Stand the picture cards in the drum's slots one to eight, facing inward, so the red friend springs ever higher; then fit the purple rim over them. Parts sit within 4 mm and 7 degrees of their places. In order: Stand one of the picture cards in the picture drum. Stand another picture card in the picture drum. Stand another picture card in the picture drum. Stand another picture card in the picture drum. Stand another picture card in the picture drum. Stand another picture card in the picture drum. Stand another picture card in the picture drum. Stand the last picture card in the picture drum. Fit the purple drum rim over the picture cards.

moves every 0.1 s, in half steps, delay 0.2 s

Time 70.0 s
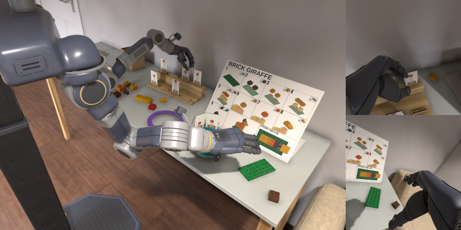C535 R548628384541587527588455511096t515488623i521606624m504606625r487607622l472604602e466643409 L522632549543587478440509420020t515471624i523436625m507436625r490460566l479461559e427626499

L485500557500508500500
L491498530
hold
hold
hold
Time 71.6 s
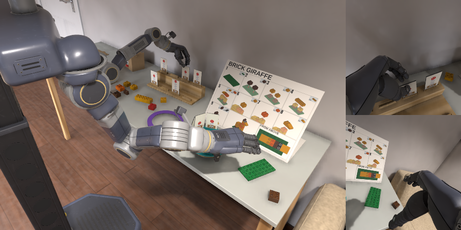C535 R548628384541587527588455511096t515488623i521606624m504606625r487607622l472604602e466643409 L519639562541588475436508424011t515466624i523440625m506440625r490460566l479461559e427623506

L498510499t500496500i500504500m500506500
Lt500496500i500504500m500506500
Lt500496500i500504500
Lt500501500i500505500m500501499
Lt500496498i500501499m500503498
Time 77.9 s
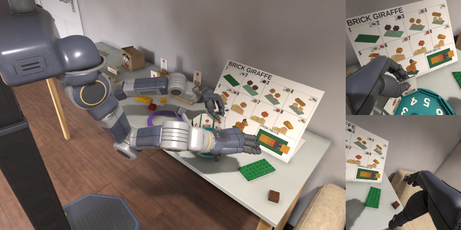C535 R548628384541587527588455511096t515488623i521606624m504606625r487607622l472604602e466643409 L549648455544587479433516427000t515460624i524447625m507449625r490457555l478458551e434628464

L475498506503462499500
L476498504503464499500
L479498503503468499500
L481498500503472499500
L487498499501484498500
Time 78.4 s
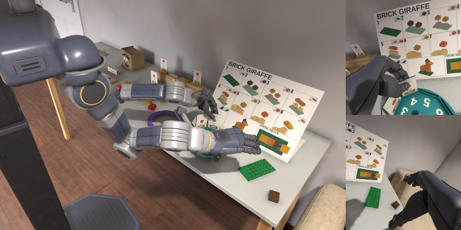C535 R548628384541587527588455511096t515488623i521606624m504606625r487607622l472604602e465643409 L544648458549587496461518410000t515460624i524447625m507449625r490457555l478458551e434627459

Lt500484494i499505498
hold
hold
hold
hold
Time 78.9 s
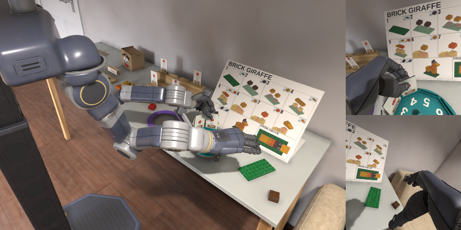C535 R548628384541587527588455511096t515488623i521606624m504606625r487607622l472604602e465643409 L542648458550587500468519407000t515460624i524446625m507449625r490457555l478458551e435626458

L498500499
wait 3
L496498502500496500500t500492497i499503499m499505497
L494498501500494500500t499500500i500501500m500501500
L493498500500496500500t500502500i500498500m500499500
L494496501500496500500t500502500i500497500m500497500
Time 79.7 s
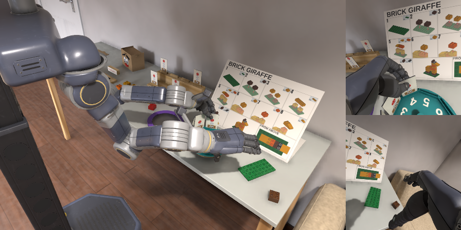C535 R548628384541587527588455511096t515488623i521606624m504606625r487607622l472604602e465643409 L542648458550587501469519407000t515460624i524446625m507448625r490457555l478458551e435626457

L496476500t500503500i500496500m500496500
L496452502t500508500i500492500m500489499r500501502l500501501
L491430511r500502506l501503503
L484422525499502502500r500501504l501502506
L466446554499506502500i500497500r500503504l500501503
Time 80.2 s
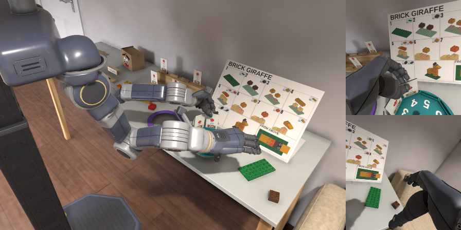C535 R548628384541587527588455511096t515488623i521606624m504606625r487607622l472604602e465643409 L541641458550587502471519406012t515467624i524440625m507440625r490458557l478458551e436624457

L451478582499508502500r500501505l500500502
L442498596499508502500l500500502
L442500596499510502500
L443500594497510501500m499500500r500500502
L443498594497510501500l500500502
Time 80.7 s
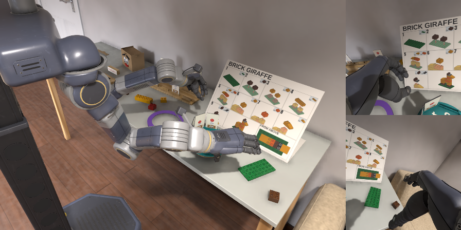C535 R548628384541587527588455511096t515488623i521606624m504606625r487607622l472604602e466643409 L531632477548588498465517408020t515470624i524436625m507436625r490460564l478460557e428633466

L442500596499508502500
L442500596499508502500
L443500594499510502500
L443498594499510502500l501501501
L443498594499510502500
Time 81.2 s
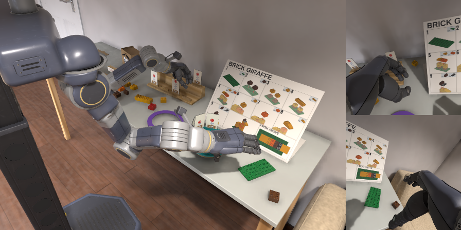C535 R548628384541587527588455511096t515488623i521606624m504606625r487607622l472604602e466643409 L516632502547588492457515411020t515471624i524436625m506436625r490460566l478460559e417640475

L442498596499508502500
L442500596498508503500
L443500594498510503500
L445498595497510501500
L445500595497510501500
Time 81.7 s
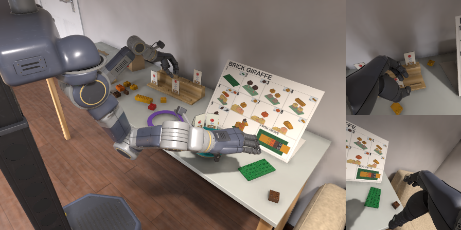C535 R548628384541587527588455511096t515488623i521606624m504606625r487607622l472604602e466643409 L500632528544589486449512415020t515471624i524436625m506436625r490460566l479461560e413641483

L443500594499510502500
L443502594499508502500
L444506592499508502500
L445514591499510502500
L450530584499508502500
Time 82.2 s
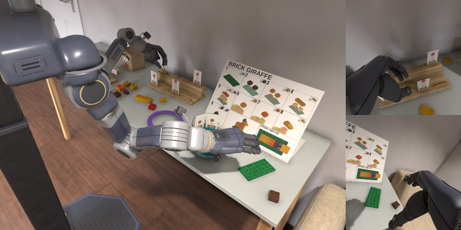C535 R548628384541587527588455511096t515488623i521606624m504606625r487607622l472604602e466643409 L486632554541589481441510420020t515471624i524436625m506436625r490460566l479461560e413638495

L456544569500506500500
L471550543500504500500
L487546518
L496528502
L498508499
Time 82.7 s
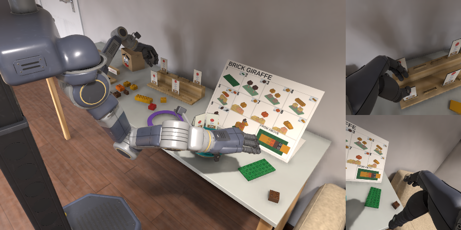C535 R548628384541587527588455511096t515488623i521606624m504606625r487607622l472604602e466643409 L475643572539589477436509424020t515471624i524436625m506436625r490460566l479461560e411636501

hold
hold
L500518500t500496500i500503500m500504500
L501536498
L499540497t500496500m500504500
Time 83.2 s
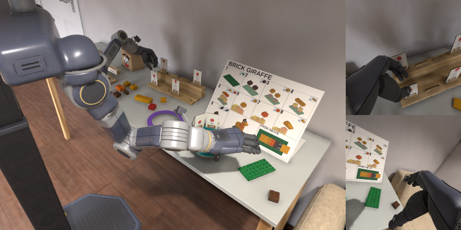C535 R548628384541587527588455511096t515488623i521606624m504606625r487607622l472604602e466643409 L475647572539589477436509424019t515470624i524436625m506436625r490460566l479461560e410637500

L498530499t500496500i500503500m500504500
L498520499t500496500m500504500
L498512499t500496500i500503500m500504500
Lt500496500i500503500m500504500
Lt499496500i500503500m500504500
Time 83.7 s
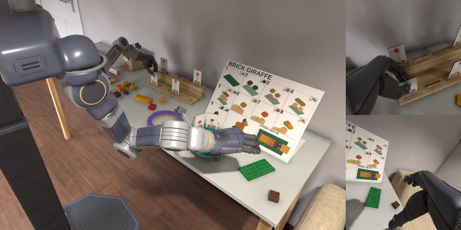C535 R548628384541587527588455511096t515488623i521606624m504606625r487607622l472604602e466643409 L475654572539589477436509424007t516463624i524441625m506443625r490460566l479461560e408639498

Lt499496500i500503500m500504500
Lt500496500i500504500m500504500
Lt500501500m500499500
Li500504500
L498496499t500494498i499500500m500503499
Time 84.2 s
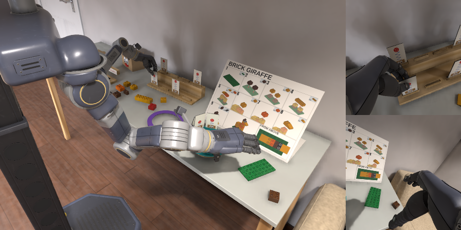C535 R548628384541587527588455511096t515488623i521606624m504606625r487607622l472604602e466643409 L475654572539589477436509424000t515461625i524445625m506446626r490460566l479461560e408639498

L499476497t501486496i499502499m500507498r500499498l500499498
L499450497t502480493i498505497m499509496r500500497l500500497
L504422493t502481493i498508497m499509495
L507402488500502500500t501483493r500500497l501500497
L516396475m500509495r500500497
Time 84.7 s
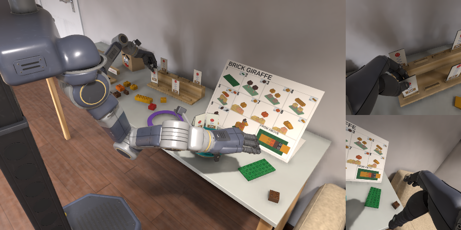C535 R548628384541587527588455511096t515488623i521606624m504606625r487607622l472604602e466643409 L475645571539589478436509424000t515458624i524445625m506447626r491460563l479461557e410637500

L523400460500504500500l501499498
L535412444500506500500r500500497l500500498
L543426432498506499500
L550444420498506499500r499500497l500500498
L554462414498508499500
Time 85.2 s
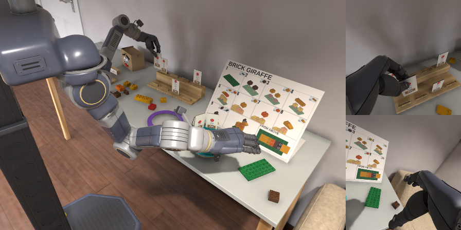C535 R548628384541587527588455511096t515488623i521606624m504606625r487607622l472604602e466643409 L483620559539589476433509426000t515459624i523445625m507447625r491460559l479460554e418630504

L559478410498510499500
L560488408498510499500r500499499l500499499
L559494407498508499500
L560498405497508498500
L559500407497508498500r500499499l500499499
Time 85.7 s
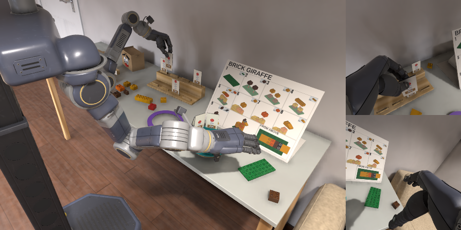C535 R548628384541587526588455511096t515488623i521606624m504606625r487607622l472604602e466643409 L499614535537589472428508431000t515459624i523445625m507447625r490460557l479459552e424630497

L559500407498508499500
L560500408499508497500
L560500408499508497500r500498499
L559498407499508497500
L559498407498508499500
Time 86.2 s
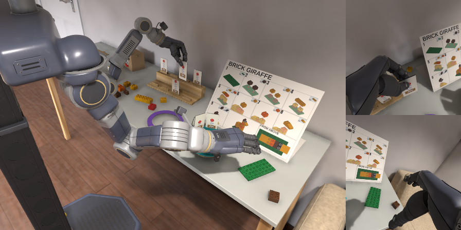C535 R548628384541587527588455511096t515488623i521606624m504606625r487607622l472604602e466643409 L516615509536588468423508437000t515458624i523445625m507447625r490458556l478458551e429630488

L559500407498508499500
L559500407498508496500
L558498409498508496500
L558498409498508499500
L559498407498508499500
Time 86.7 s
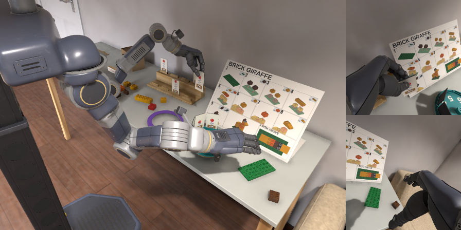C535 R548628384541587527588455511096t515488623i521606624m504606625r487607622l472604602e466643409 L533615484535586464418509443000t515458624i523445625m507447625r490457556l478458551e436626480

L559500407499508497500
L558504409499508497500
L556514415498508496500
L547540428498506496500
L534570446498506499500
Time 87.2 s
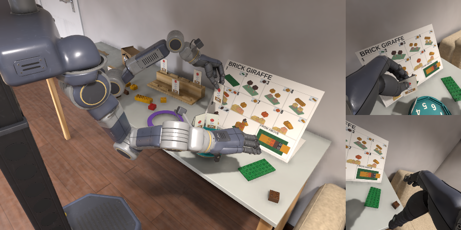C535 R548628384541587527588455511096t515488623i521606624m504606625r487607622l472604602e466643409 L550616458532586460414509450000t515458624i523445625m507447625r490457556l478458551e444617471

L514592474t501484494m498510495
L498598499
L492584509
L492560509
L494530506
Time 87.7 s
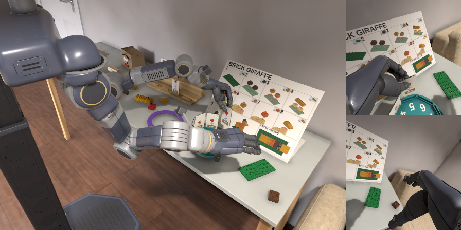C535 R548628384541587527588455511096t515488623i521606624m504606625r487607622l472604602e465643409 L554639451531585458413508452000t515459624i523445625m505447625r490457556l478458551e440622469

hold
L497498501
hold
L496498500501502498500
L496504500502510494500
L494510501501516491500
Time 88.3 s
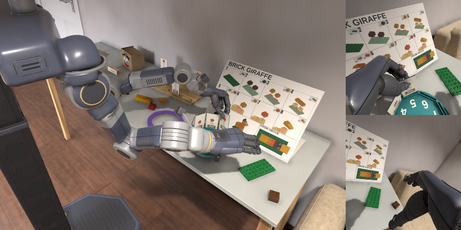C535 R548628384541587527588455511096t515488623i521606624m504606625r487607622l472604602e466643409 L554643452532585459413509452000t515459624i523445625m505447625r490457556l478458551e439623469

L495514504500508493500
L494514506500498496500
L494512501503492499500
L494510498505490503500
L494508498508486505500
